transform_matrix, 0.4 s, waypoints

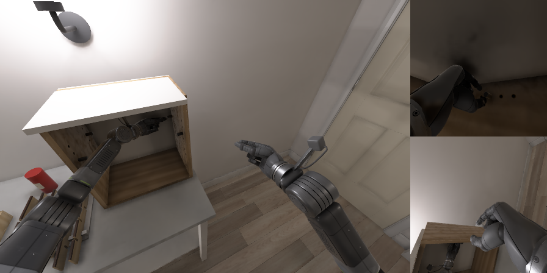R 446 -117 323, 57 82 0, 75 -51 -43, 15, tips 15 25 124, 15 69 125, 6 43 74, -10 41 66, -21 39 59. L 719 209 247, 48 -88 -1, -79 -43 44, 8, tips 15 -30 124, 16 -62 126, 7 -43 74, -10 -40 66, -22 -39 60. Base. Head 0 38. Camera 79 1 641, 79 0 -62, 0 -100 0
right matrix: 0.349 0.746 0.567 0.446 -0.242 -0.513 0.824 -0.117 0.905 -0.425 0.001 0.323; gripper: 0.015; thumb: 0.015 0.025 0.124; index: 0.015 0.069 0.125; middle: 0.006 0.043 0.074; ring: -0.010 0.041 0.066; little: -0.021 0.039 0.059
left matrix: 0.385 -0.789 0.478 0.719 0.203 -0.433 -0.878 0.209 0.900 0.435 -0.007 0.247; gripper: 0.008; thumb: 0.015 -0.030 0.124; index: 0.016 -0.062 0.126; middle: 0.007 -0.043 0.074; ring: -0.010 -0.040 0.066; little: -0.022 -0.039 0.060
base: 0.000 0.000 0.000
head: 0.000 0.664

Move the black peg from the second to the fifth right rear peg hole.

right matrix: 0.348 0.746 0.567 0.446 -0.243 -0.513 0.824 -0.117 0.906 -0.424 0.003 0.323; gripper: 0.016; thumb: 0.015 0.026 0.124; ring: -0.010 0.041 0.064; little: -0.021 0.039 0.058
left matrix: 0.384 -0.790 0.478 0.721 0.203 -0.433 -0.878 0.203 0.901 0.435 -0.006 0.251; gripper: 0.000; thumb: 0.015 -0.037 0.124; index: 0.017 -0.052 0.125; ring: -0.010 -0.040 0.065; little: -0.021 -0.039 0.060
